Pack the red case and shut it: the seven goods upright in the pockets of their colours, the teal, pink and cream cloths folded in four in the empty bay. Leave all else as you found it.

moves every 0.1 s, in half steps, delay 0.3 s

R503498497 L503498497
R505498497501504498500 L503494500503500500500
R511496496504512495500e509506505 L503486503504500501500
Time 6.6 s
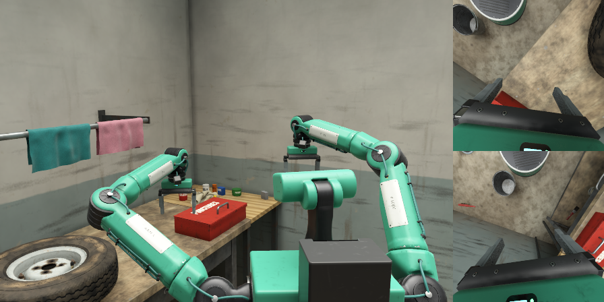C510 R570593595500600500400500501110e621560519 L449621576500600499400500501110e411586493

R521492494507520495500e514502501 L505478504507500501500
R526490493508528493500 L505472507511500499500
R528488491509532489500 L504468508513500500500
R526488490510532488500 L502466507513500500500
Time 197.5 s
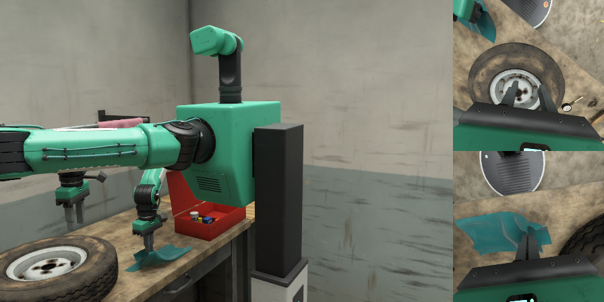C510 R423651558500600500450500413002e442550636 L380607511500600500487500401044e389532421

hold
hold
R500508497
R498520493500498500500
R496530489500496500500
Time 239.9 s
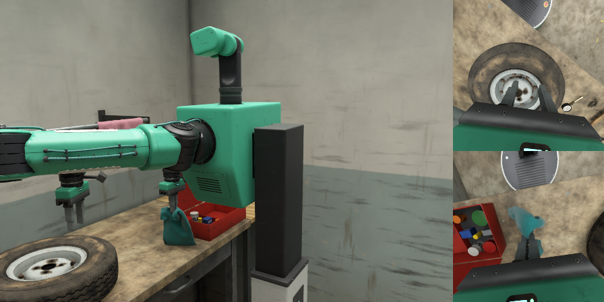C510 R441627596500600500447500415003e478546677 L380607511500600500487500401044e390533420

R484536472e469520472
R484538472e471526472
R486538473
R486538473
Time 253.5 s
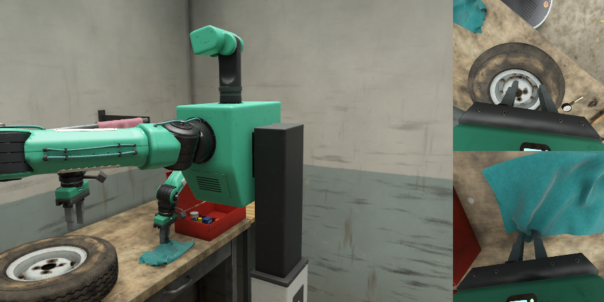C510 R427664608488599506461501408021e477563672 L380607511500600500487500401044e389532420

hold
hold
hold
hold
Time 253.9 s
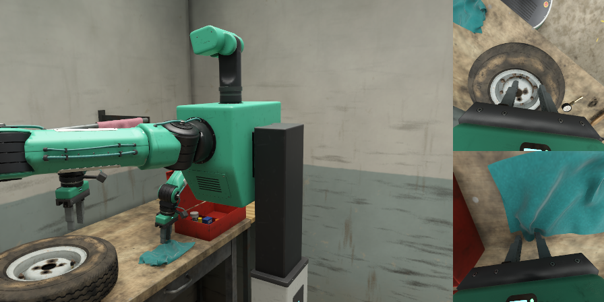C510 R428664610487599506461500408030e479562674 L380607511500600500487500401044e389532420

hold
R506488499500502497500
R511474499498502496500
R522466495495502493500
R535464492493504492503
R551470487489506491500e522478518
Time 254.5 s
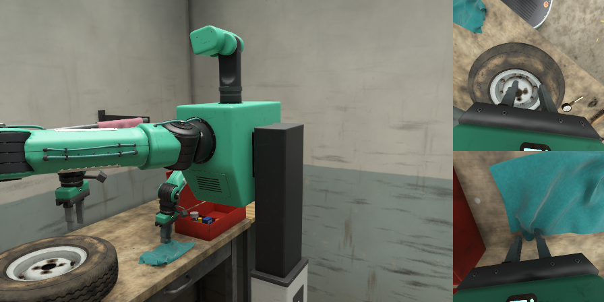C510 R429662610488599506460501408030e479562674 L380607511500600500487500401044e389532420

R564480485488504490500e529488518
R555486486491504492500e526494516
R540490489492502494500e520500511
R519496495e511500506
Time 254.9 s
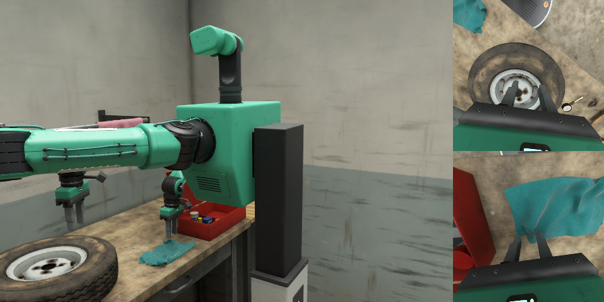C510 R436656608494600501457498410033e482557677 L380607511500600500487500401044e389532420

R507498498
hold
hold
hold
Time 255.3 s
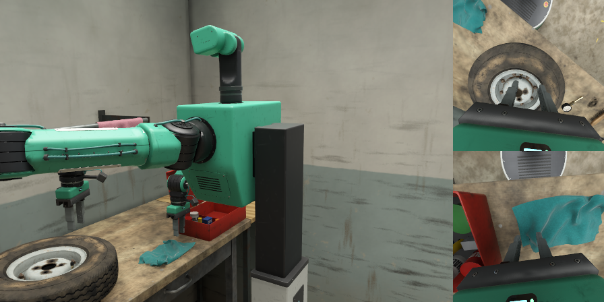C510 R444654606498600495456495410033e487557680 L380607511500600500487500401044e389532420

R506512499500500500503
R507524498502498501507
R509536495502496501500
R509542492502496501500
R507534495502496501500
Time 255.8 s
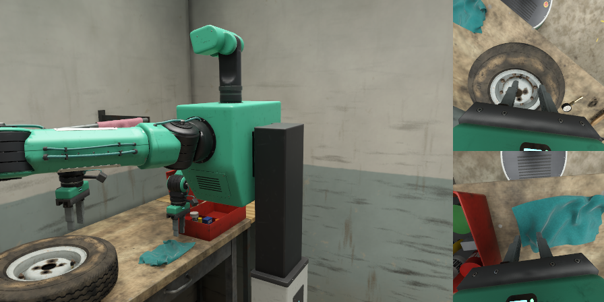C510 R444655605498600495456495410036e486558679 L380607511500600500487500401044e389532420

R504520498
R503512500500500500500
R503510500
R503508500
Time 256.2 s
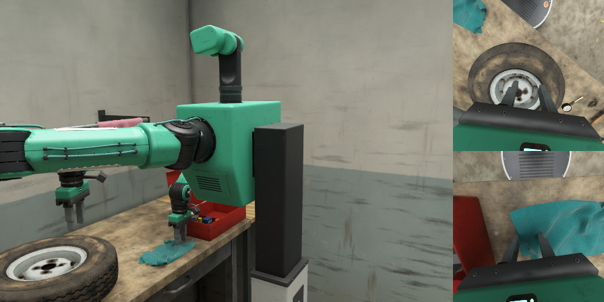C510 R445663604498600497459496409040e485563677 L380607511500600500487500401044e389532420

R503506500
hold
hold
hold
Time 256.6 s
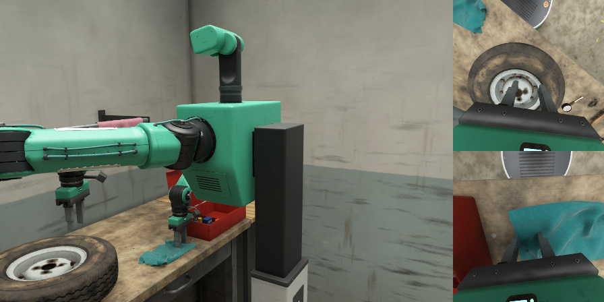C510 R445666604498600497459496409040e485565677 L380607511500600500487500401044e389532420

R501504498499500502494
R501502496
R501502496497500500493
R501504496497500500493
R499502494
R499502494497500503493
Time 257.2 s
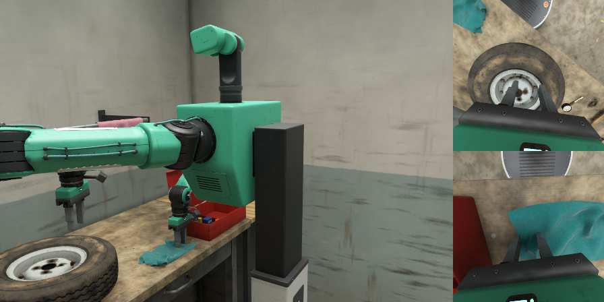C510 R445666604498600497459496409034e485565677 L380607511500600500487500401044e389532420

R499502494496500502500
R501502496496500502495
R501502496495500503500
R501502496495500503495
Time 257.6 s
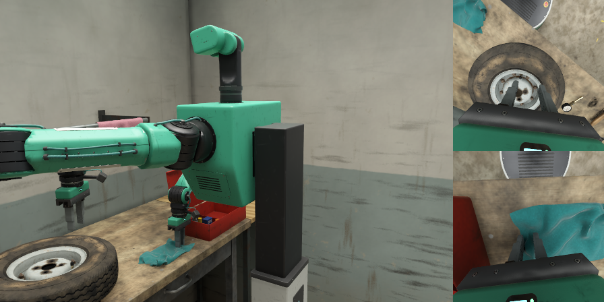C510 R445666603498600496459495409021e484565676 L380607511500600500487500401044e389532420

R499502494495500503500
R499502494492500504497
R499502494
R501502496499500502497
